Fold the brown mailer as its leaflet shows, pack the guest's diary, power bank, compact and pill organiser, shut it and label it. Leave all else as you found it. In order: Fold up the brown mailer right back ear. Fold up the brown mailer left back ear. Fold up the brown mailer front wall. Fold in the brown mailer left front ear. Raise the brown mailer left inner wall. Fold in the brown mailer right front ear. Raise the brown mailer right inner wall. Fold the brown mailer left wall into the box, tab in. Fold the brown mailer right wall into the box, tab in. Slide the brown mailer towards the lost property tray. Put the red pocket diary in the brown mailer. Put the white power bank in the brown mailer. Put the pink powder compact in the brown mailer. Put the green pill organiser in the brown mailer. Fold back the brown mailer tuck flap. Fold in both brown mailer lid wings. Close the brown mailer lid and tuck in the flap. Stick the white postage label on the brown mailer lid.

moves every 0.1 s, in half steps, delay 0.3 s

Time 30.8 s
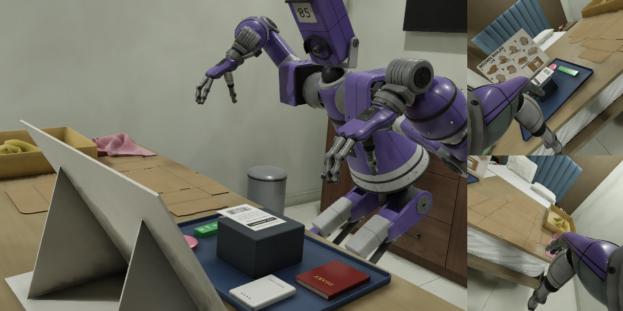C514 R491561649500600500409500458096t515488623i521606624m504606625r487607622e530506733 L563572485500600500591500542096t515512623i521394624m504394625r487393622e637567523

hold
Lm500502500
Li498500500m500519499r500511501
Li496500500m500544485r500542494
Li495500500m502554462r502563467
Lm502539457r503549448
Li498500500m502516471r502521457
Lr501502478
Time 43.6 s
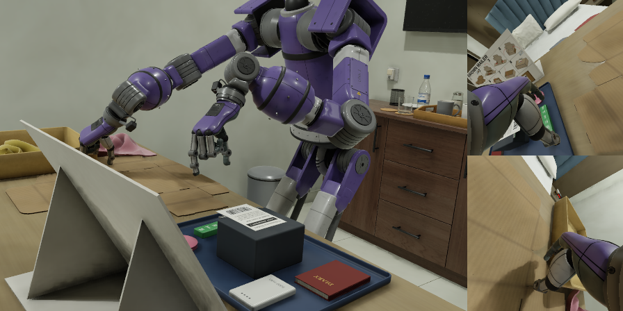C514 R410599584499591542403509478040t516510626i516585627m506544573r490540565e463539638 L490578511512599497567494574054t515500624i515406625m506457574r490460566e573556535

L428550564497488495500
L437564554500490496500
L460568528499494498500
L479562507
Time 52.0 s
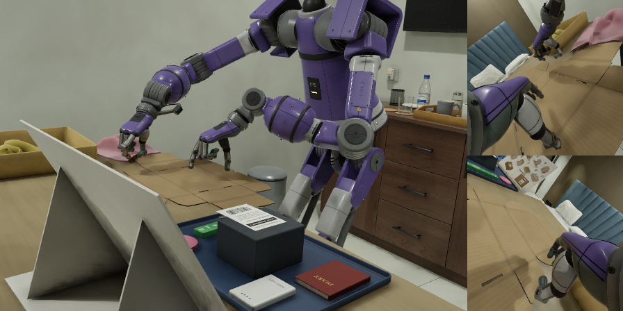C514 R432599594489599488463484408027t516518606i516576608m506544574r490540566e470540690 L488599587491600498596510526062t515505624i515400625m506457575r490460566e584571566

R488504512486466498500
R491504509485466496500
R491504509483466497500
R492504511484466499500
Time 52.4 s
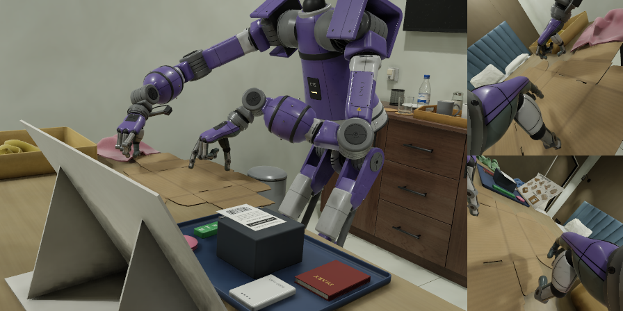C514 R430600596494597475486474404027t516518606i516576608m506544574r490540566e469537693 L488599587491600498596510526062t515505624i515400625m506457575r490460566e584571566

R493504508487470500500
R494502505488476499500
R495502504493486499500
R499500503497494499500
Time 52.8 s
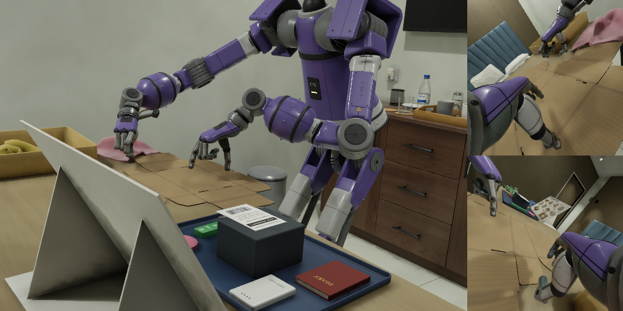C514 R428600598503593464508464407027t516518606i516576608m506544574r490540566e472544687 L488599586491600498596510526062t515505624i515400625m506457575r490460566e584571566

R500500500
hold
hold
hold
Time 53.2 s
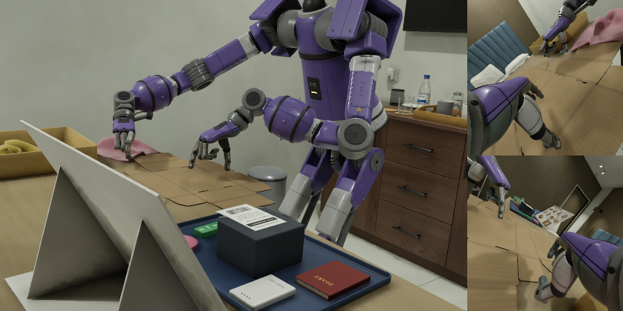C514 R428600598508591460516459410027t516518606i516576608m506544574r490540566e472544681 L488599586491600498596510526062t515505624i515400625m506457575r490460566e584571566

hold
R500468504503502501500e490484531
R500442513504508500500e485472558
R499446531508518498500e490468578 L500498500
R500474547514526496500e498470580
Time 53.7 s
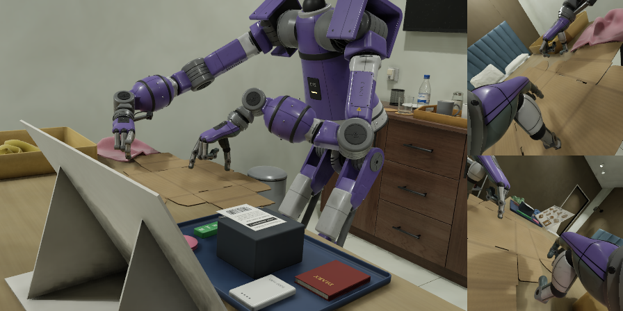C514 R428600598508591460516460410027t516518606i516576608m506544574r490540566e472544681 L488599586491600498596510526062t515505624i515400625m506457575r490460566e584571566

R499486554515530495500
R499488554516532497500
R499490554518532496500
R499490554518532496500
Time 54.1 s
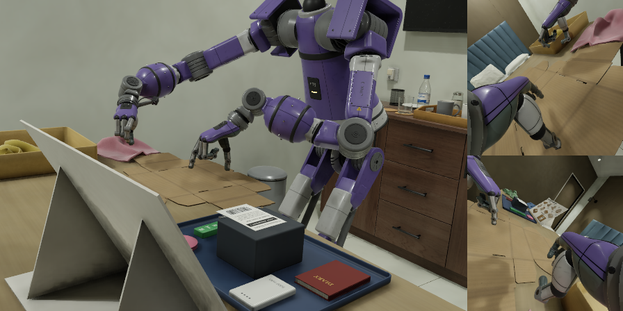C514 R427591606503594467502467406027t516518606i516576608m506544574r490540566e470538695 L488599586491600498596510526062t515505624i515400625m506457575r490460566e584571566

R499490554515532495500
R499490554515532495500
R499492554517532494500
R499492554518532496500
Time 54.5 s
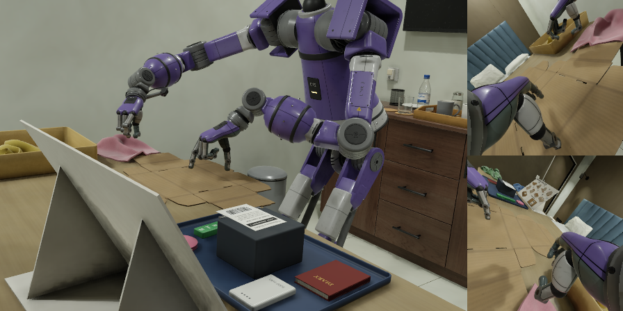C514 R427589617499598478480479404027t516518606i516576608m506544574r490540566e470530708 L488599586491600498596510526062t515505624i515400625m506457575r490460566e584571566

R498492552516532497500
R498492552516532497500
R496492544514528496500
R497494532512522497500
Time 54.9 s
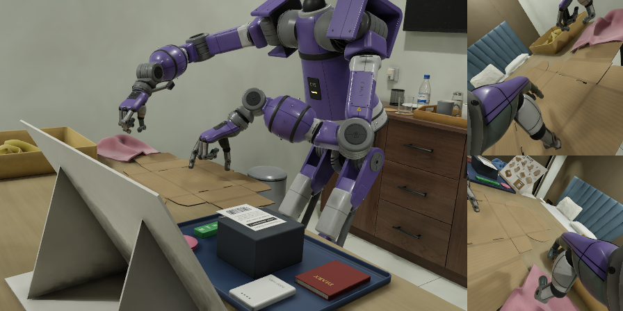C514 R427588629498600490458491410027t516518606i516576608m506544574r490540566e472522717 L488599586491600498596510526062t515505624i515400625m506457575r490460566e584571566

R498498519
R501500506
hold
hold
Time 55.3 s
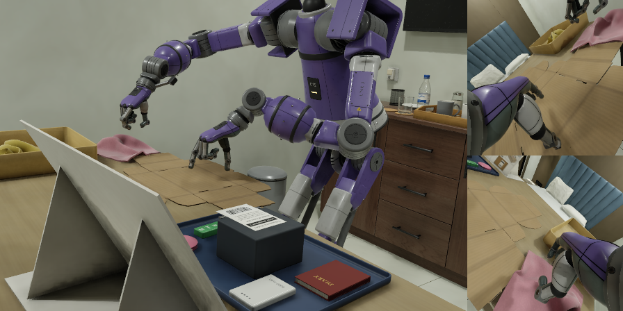C514 R426586637500600500442499419027t516518606i516576608m506544574r490540566e473519721 L488599586491600498596510526062t515505624i515400625m506457575r490460566e584571566

hold
Rt501499504i500503506m500500504r500500501
Rt503492512i500512514m499501520r500499513
Rt500482516i502523515m498522541r499507537
Rt498474511i504524508m498555543r497544552
Rt499479505i505514503m499553527r498561539
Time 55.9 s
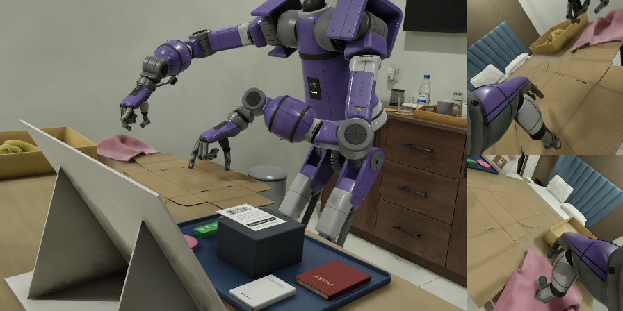C514 R426586638500600500442500419029t517517609i516578612m506543578r490540567e474519722 L488599586491600498596510526062t515505624i515400625m506457575r490460566e584571566

Rt500488500m500538507r499550515
Rt499496499i501501500m500516500r500526500
Rr500512498
hold
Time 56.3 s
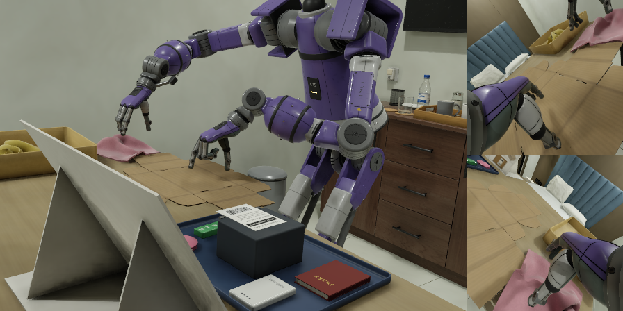C514 R426586638500600500442500418096t516490623i520606624m504596626r487589624e474519722 L488599586491600498596510526062t515505624i515400625m506457575r490460566e584571566

hold
hold
hold
hold
hold
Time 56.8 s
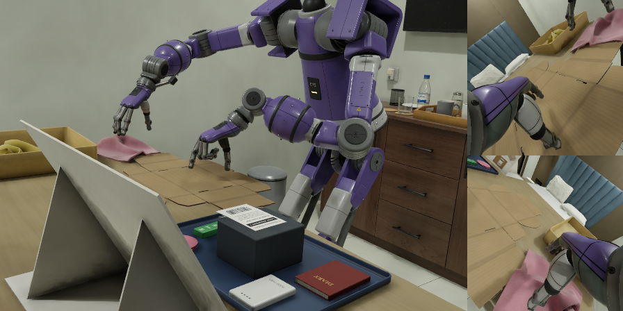C514 R426586638500600500442500418096t515488623i521606624m504606625r487607622e474519722 L488599586491600498596510526062t515505624i515400625m506457575r490460566e584571566

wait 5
R501526502t500509502i500497501m500498500r500497500 L499510503502498490500
R502552504t500514502i500492501m500492500r500492500e498512490 L498522505504498480500
R503570505t500516501i500489501m500488500r500488500 L498526505507498477500
R500564504500502500500t500512500i500488500m500488500r500489500 L497520504506498480500
R502558504t500510500i500489500m500488500r500489500 L498512501503498488500
R501542502i500489500m500488500r500488500
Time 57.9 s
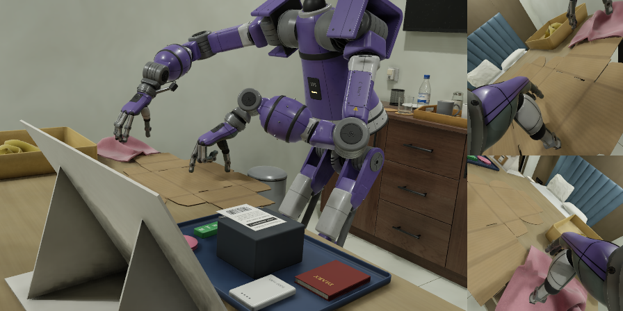C514 R426593638500600500442500418086t515499625i521599626m504600625r488601622e473520721 L488602587499600500596501527062t515505624i515400625m506457575r490460566e582571567

R500526500t500507500i500498500m500499500r500494500
R500510500t500501500i500499500m500499500r500499500 Li500501501
Ri500499500m500499500r500497500
Rt500505500i500495500m500496500r500494500
